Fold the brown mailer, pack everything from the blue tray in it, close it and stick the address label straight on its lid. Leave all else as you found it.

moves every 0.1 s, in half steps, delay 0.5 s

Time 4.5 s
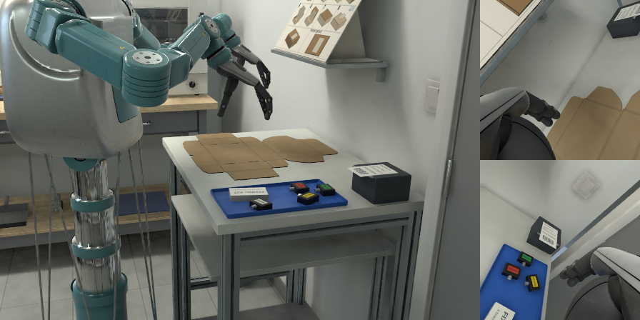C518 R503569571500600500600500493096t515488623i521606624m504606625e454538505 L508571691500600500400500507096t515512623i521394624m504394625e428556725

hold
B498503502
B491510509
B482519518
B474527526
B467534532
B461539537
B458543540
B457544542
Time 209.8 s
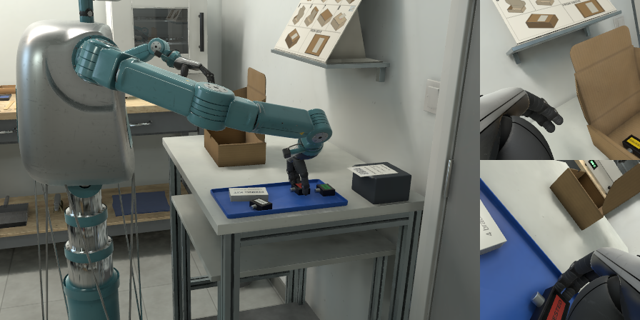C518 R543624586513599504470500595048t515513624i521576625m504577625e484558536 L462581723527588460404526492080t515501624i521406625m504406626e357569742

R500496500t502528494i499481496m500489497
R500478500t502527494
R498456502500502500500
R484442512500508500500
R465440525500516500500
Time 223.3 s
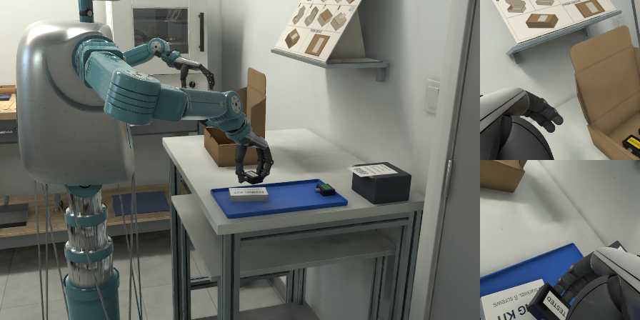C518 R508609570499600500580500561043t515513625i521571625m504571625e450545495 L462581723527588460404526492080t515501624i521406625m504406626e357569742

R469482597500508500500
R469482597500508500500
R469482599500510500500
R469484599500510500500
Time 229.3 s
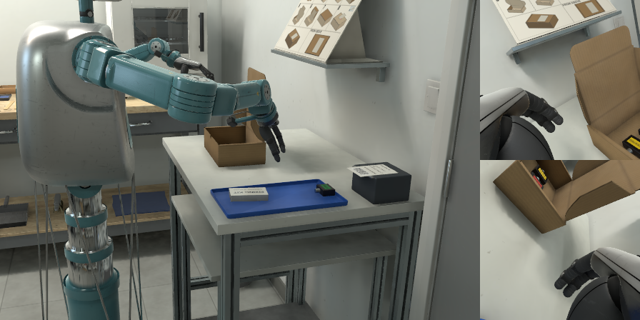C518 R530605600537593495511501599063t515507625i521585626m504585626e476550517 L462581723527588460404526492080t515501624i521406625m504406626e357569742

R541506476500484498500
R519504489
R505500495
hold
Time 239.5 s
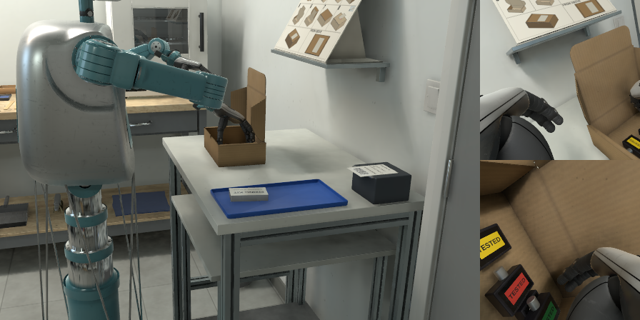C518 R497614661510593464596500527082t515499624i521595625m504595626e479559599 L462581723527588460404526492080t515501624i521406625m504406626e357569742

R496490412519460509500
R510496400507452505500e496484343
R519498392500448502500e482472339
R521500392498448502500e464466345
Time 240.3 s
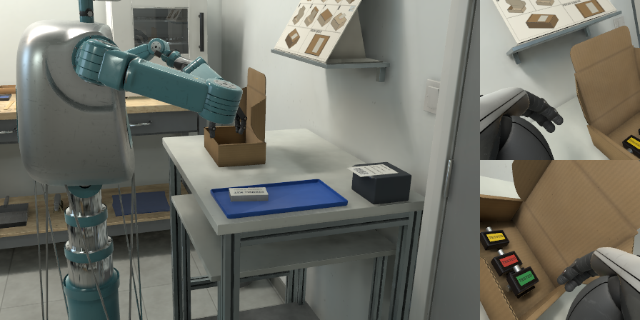C518 R490600638501600500579499561082t515499624i521595625m504595626e488558551 L462581723527588460404526492080t515501624i521406625m504406626e357569742

R532522397500454500500
R532522397498454500500
R532522397498452500500
R531520401500454500500
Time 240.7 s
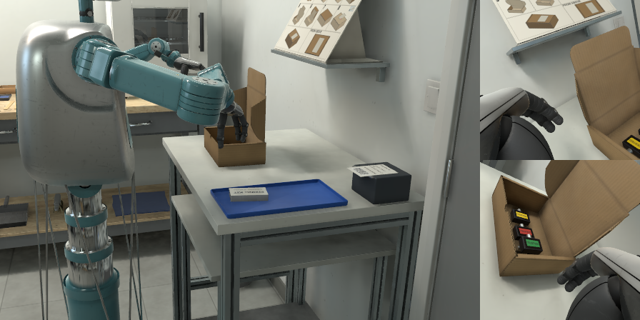C518 R495601615500600500551500586082t515499624i521595625m504595626e478552521 L462581723527588460404526492080t515501624i521406625m504406626e357569742

R525516418500462500500
R518512441500470500500
R510506468500482500500
R503502490
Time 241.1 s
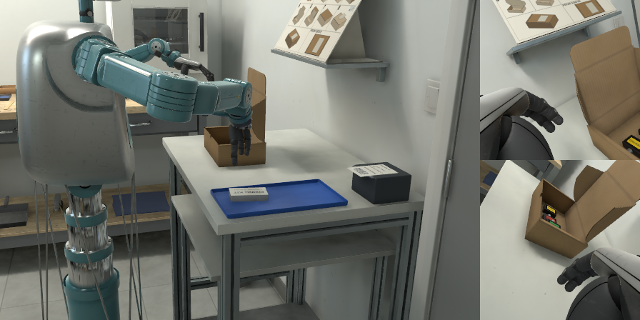C518 R501606592500600500520500598082t515499624i521595625m504595626e466547506 L462581723527588460404526492080t515501624i521406625m504406626e357569742

hold
hold
hold
hold
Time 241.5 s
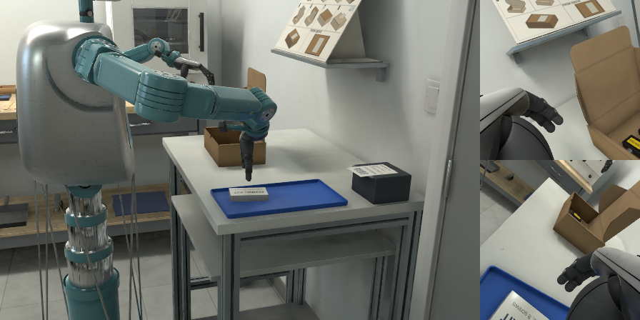C518 R507609574500600501490499600082t515499624i521595625m504595626e462546503 L462581723527588460404526492080t515501624i521406625m504406626e357569742

R500526500t500505500i500495500m500496500
R500552500
R500558500t500505500m500496500
R500550500t499505500i500495500m500496500
R500538500t499505500i500495500m500495500
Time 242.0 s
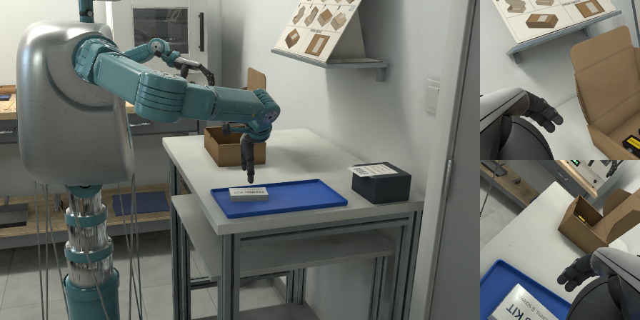C518 R507609573500600500489500599082t515499624i521595625m504595626e462546503 L462581723527588460404526492080t515501624i521406625m504406626e357569742

R500526500t500505500i500495500
R500512500t500504500i500495500m500495500
Rt500504500i500495500m500495500
Rt500504500i500495500m500495500
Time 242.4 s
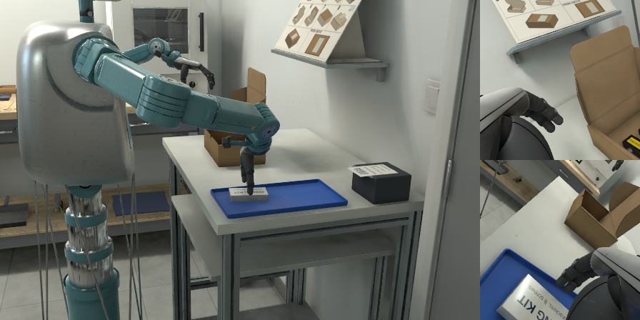C518 R507619573500600500489500599072t516504624i521590625m504591626e463549504 L462581723527588460404526492080t515501624i521406625m504406626e357569742

Rt500504500i500495500m500495500
Rt500504500i500495500m500495500
Rt500504500i500499500m500494500
Rt500499500i500501500m500498500
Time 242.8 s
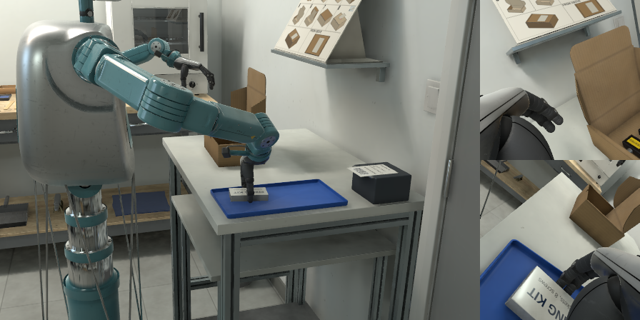C518 R507624573500600500489500599061t515509624i521584625m505586626e464551505 L462581723527588460404526492080t515501624i521406625m504406626e357569742

Rt501509499i500494499m500497499
Rt501520497i500487498m500494498
Rt502528495i500482497m500491497
hold
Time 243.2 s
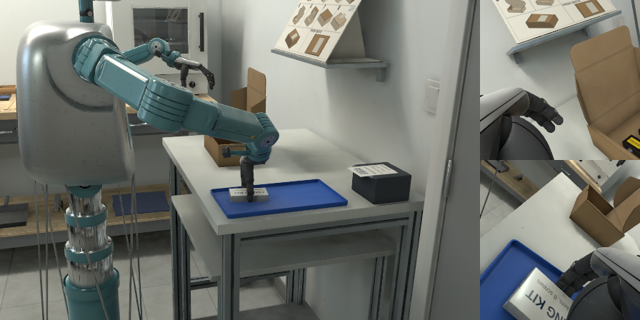C518 R507624573500600500489500599053t515512624i521579626m505580626e464551505 L462581723527588460404526492080t515501624i521406625m504406626e357569742

Rt502528495i500482497m500490498
R500496500t502528494
R500476500
R499454504500502500500
R493442521500510500500
R486438544500520500500e502476498
R480450571498532500500
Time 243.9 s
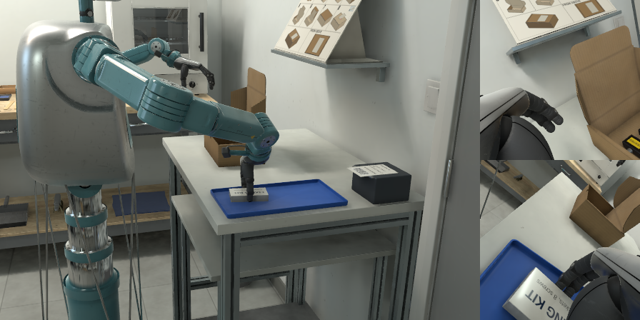C518 R507624573500600500489500599049t515514624i521578625m505578625e464551505 L462581723527588460404526492080t515501624i521406625m504406626e357569742

R473464593500540500500
R468474601500544502500
R468474603502546502500
R470474603502548500500
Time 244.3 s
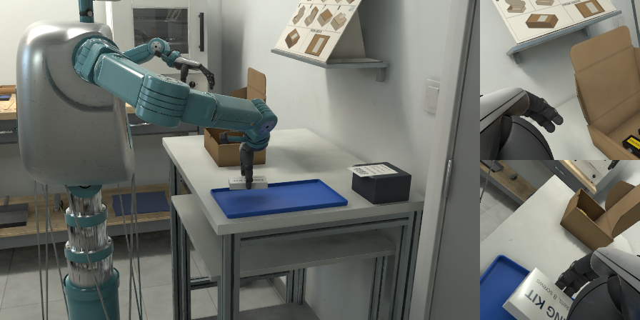C518 R506614576500600500494500600049t515514624i521578625m505579626e463548504 L462581723527588460404526492080t515501624i521406625m504406626e357569742

R470472603502548500500
R470472603502548500500
R472474603502548500500
R474484605502546500500e556524627
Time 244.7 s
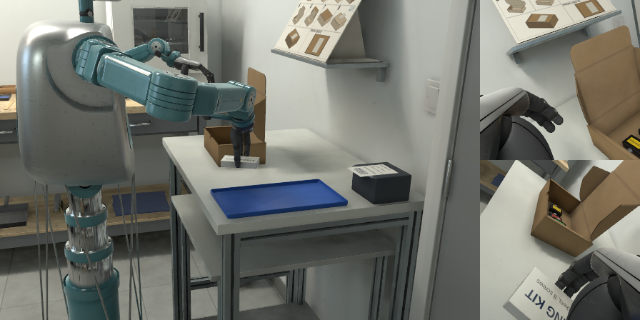C518 R500606596500600499523501597049t515514624i522578625m505579626e467547507 L462581723527588460404526492080t515501624i521406625m504406626e357569742

R476496606500544500500e548522641
R477502608500542500500e533520649
R477502608502542500500e515520651
R476502606502542500500e499516652
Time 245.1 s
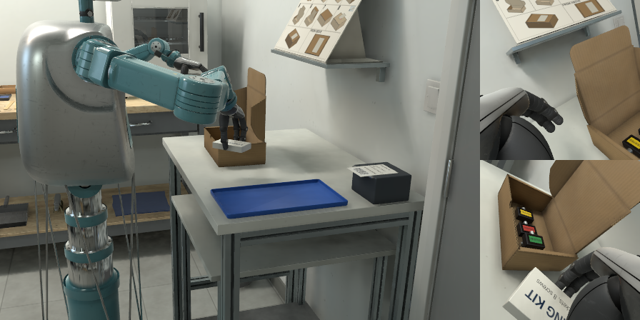C518 R494601618500600500555500584049t515514624i522578625m505579626e478551521 L462581723527588461404526492080t515501624i521406625m504406626e357569742

R478504606500540500500e484512648
R495510608500534498500e474508631
R511520606500526498500e465504614
R521524604500522500500e460502603
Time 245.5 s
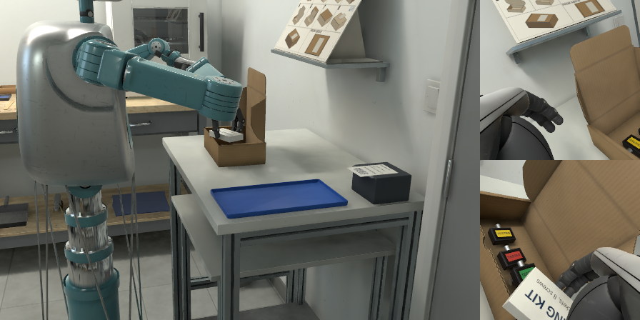C518 R490600641500600500579500562049t515514624i522578625m505579626e489556551 L462581723527588461404526492080t515501624i521406625m504406626e357569743

R520530598502518500500e457496595
R513556565502512500500e464508562
R508580529e473528526
R505570505
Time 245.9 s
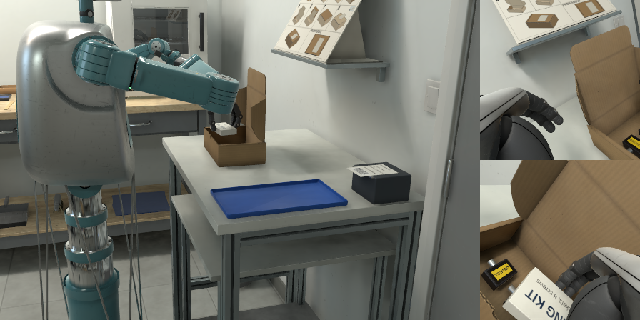C518 R487601664500600500593500538049t515514624i522578625m505579626e487559581 L462581723527588461404526492080t515501624i521406625m504406626e357569743

R502544500
R502520498
hold
hold
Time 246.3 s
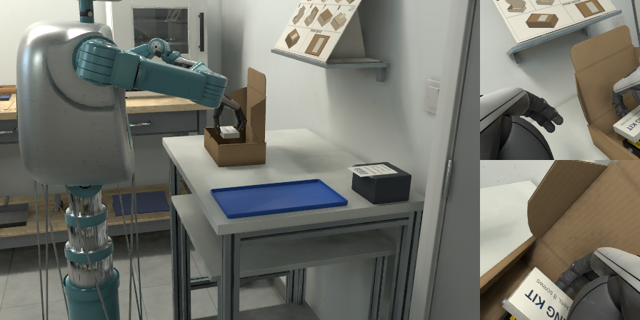C518 R491611681500600499597501526049t515514624i522578625m505579626e478559601 L462581723527588460404526492080t515501624i521406625m504406626e357569743

hold
R500502500t501514498i499491499m500495499 Lt500494500i500505500m500505500
Rt501500500i500499500m500499500 Lt500489500i500511500m500511500
Rt500499500i500501500m500501500 Lt500488500i500512500m500512500
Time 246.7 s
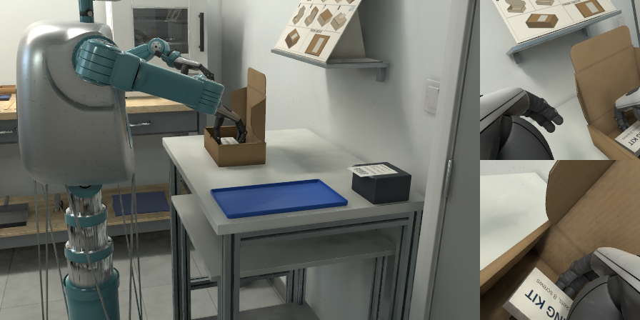C518 R491619681500600500596500527049t515514624i522578625m505579626e476564601 L462581723527588460404526492080t515501624i521406625m504406626e357569742

Rt500499500i500502500m500502500 Lt500488500i500512500m500512500
Rt500499500i500502500m500503500 Lt500497500i500502500m500501499
Rt500498500i500503500m500503500 Lt500487499i500508499m500504499
Rt499494500i500506500m500505500 Lt500499500i500502500m500503500
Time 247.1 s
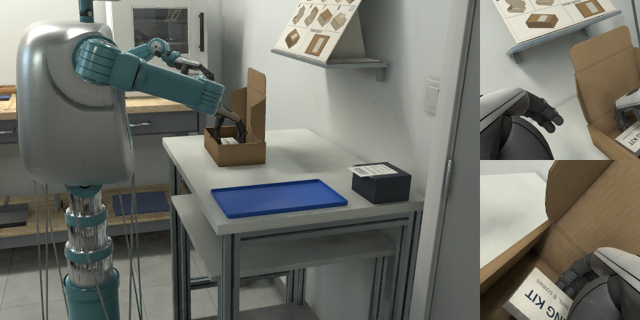C518 R491619681500600500596500527050t516514624i521578625m505579626e476564601 L462581723527588460404526492075t515498624i521409625m504408626e357569742

Rt499496500i500505500 Lt500499500m500502500
Lt501490498i500508499m500506499
Lt500501500i500500501m500501500
Rt500501500 Lt500501500i500499500
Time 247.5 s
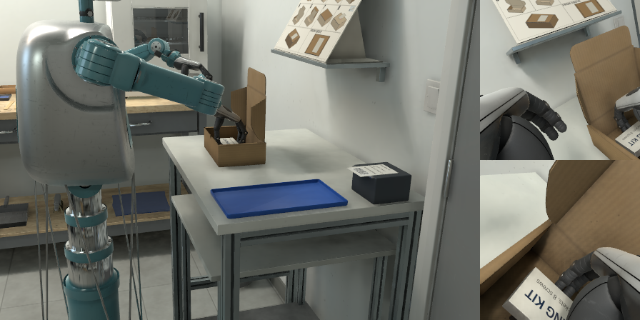C518 R491619681500600500596500527056t516511624i521581625m505582626e476564601 L462581723527588460404526492051t515486624i521420625m504419625e357569742

hold
R500488500
R500466500 Li500499500
R499442496
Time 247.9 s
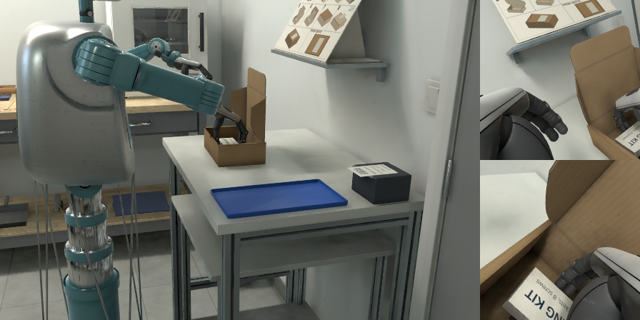C518 R491619681500600500596500527064t515507625i521586625m505586626e476564601 L462581723527588460404526492039t516479624i521427625m504424625e357569742

R496424486
R491430461500498500500e532468465 L517482494504498499500
R486454425500496500500e540482436 L546452481510496497500
R482474402498496500500e541496416 L567430471513496494500
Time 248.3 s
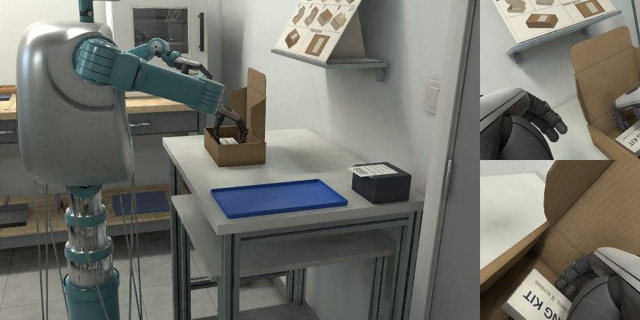C518 R491617681500600500596500527063t515508625i521586625m505586626e476564601 L462581723527588460404526492045t515483624i521423625m504423625e357569742

R481482394498494500500e534500410 L574422467515496492500
R489484392504490501500e531502393 L574424467515494492500
R503484393516486502500e525506361 L574426463515492492500
R517486389525482505500e511506331 L576434453517490492500
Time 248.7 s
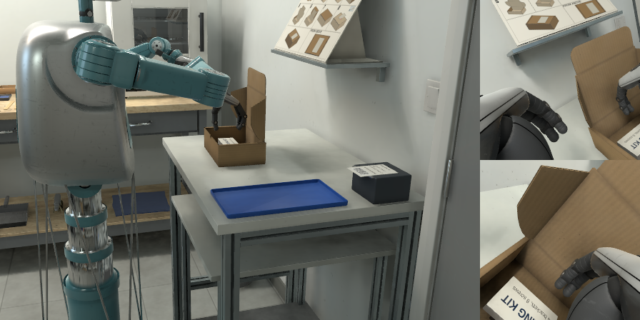C518 R490603675500600501596500528063t515508625i521586625m505586626e480558598 L464578722528588462404527491045t515483624i521423625m504423625e359568743

R525488388529478504500e490500310 L577442441521486491500
R531486391531474506500e462490299 L573448433521482489500
R542482399534470509500e436474303 L573448431521480489500
R547480415532470510500 L573468431517486492500
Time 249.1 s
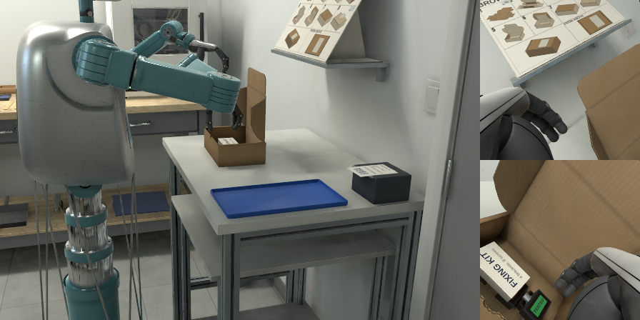C518 R487599653501600504594498534063t515508625i521586625m505586626e488558578 L480563715534590473406532491045t515483624i521423625m504423625e380567745

R542482436527474506500 L571506428509494495500
R531488461519484505500 L553526444
R516494486508494503500 L525518474
L505504495
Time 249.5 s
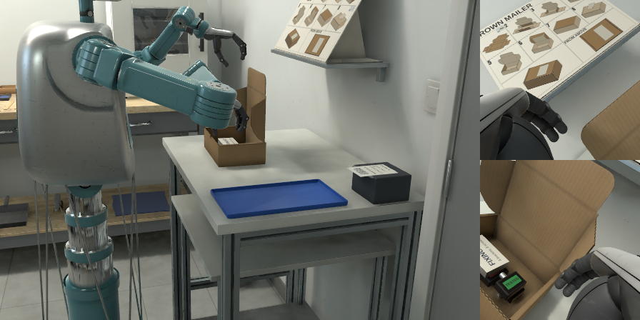C518 R493595628493596528586491551063t515508625i521586625m505586626e482556529 L499549701542590493410541485045t515483624i521423625m504423625e411562736

R500500502500500500500
R500500500
hold
hold
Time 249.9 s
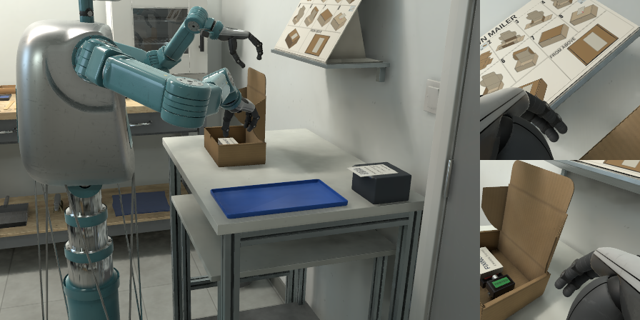C518 R499592619486591540579486560063t515508625i521586625m505586626e473551514 L509551690544590498411543484045t515483624i521423625m504423625e422562728

hold
L498500502
hold
hold
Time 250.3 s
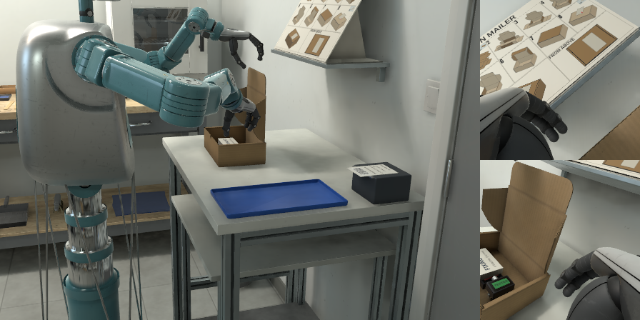C518 R499592619485590540579486560063t515508625i521586625m505586626e472551513 L509551690545589498411544484045t515483624i521423625m504423625e422562727

hold
Rt500505500i500495500m500494500 L500510500t500495500i500505500m500505500
Rt500511500i500489500m500489500 L500522500
Rt500511500i500488500m499489500 L500528500i500505500m500505500
Rt500506499i500496499m500498499 L500528500t500496500i500505500m500505500
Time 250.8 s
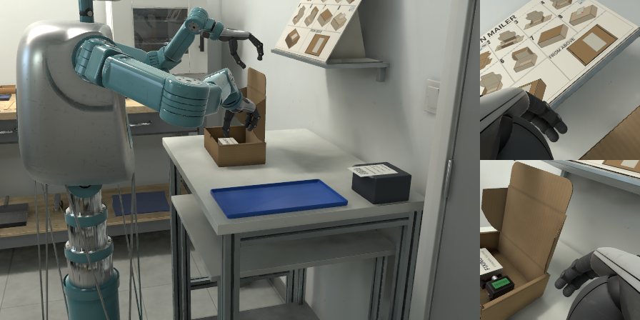C518 R499592619486590540579486560063t515508625i521586625m505586626e472551513 L509551690545589497412544484045t515483624i521423625m504423625e422562727

Rt500499500i500499500m500498500 L500528498i500505500m500505500
Rt500499500i500499500m500499500 L500526498t500497500i500505500m500505500
Rt501510499i500492499m500494499 L500516500t500497500i500505500m500505500
Rt500502500i500498500m500498500 Lt500496500i500505500m500505500
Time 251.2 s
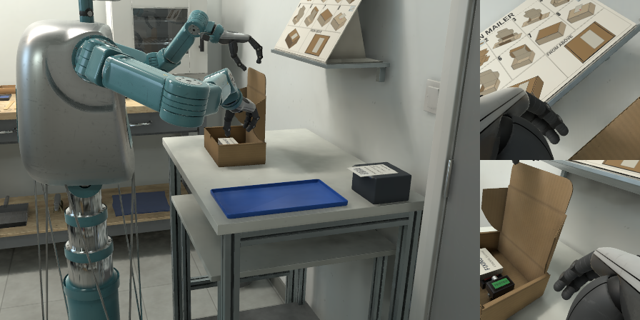C518 R499592619486590540579486560049t515514625i521579626m505578626e472551513 L509554690545589497411544484037t515479624i521427625m504427625e421563727

Rt500505500i500497500m500497500 Li500505500m500505500
Rt499498501i500502501m500501501 Lt500496500i500505500m500505500
Rm500501500 Lt499496500i500505500m500505500
Rt500498500 Lt499496500i500505500m500505500
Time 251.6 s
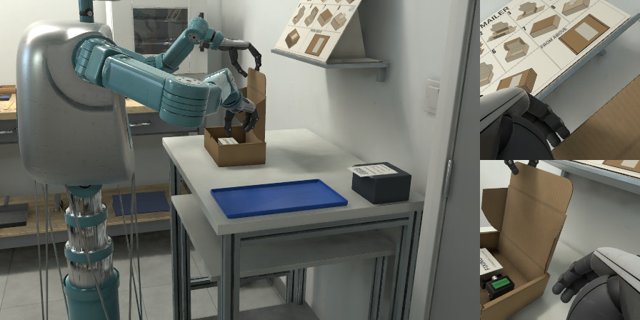C518 R499592619486590540579486560040t515519624i521573625m504574625e472551513 L509559690545589497411544484027t516476624i521433625m504434625e419567727

Ri500501500 Lt500496500i500506500m500505500
Lt500496500i500506500m500505500
Lt500496500i500506500m500505500
L498500498500500498500t500496500i500506500m500505500
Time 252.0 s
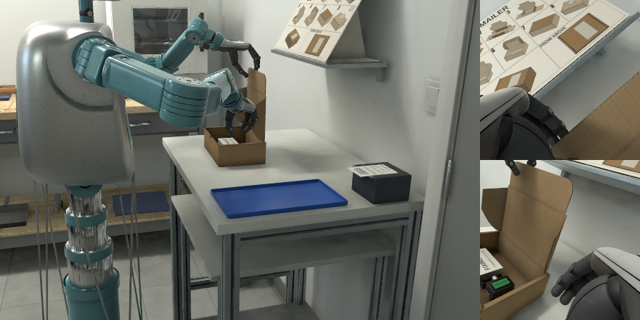C518 R499592619486590540579486560036t515522625i521572625m504572626e472551513 L509559690545589497411544484018t516472624i521439626m504439625e419567727

L492502497502498488500t500496500
L483504496505498477500t500499500m500501500
L477508495506500471500t501490497i499509497m500503498
L477510495506500469500t502479492i498516493m500506496
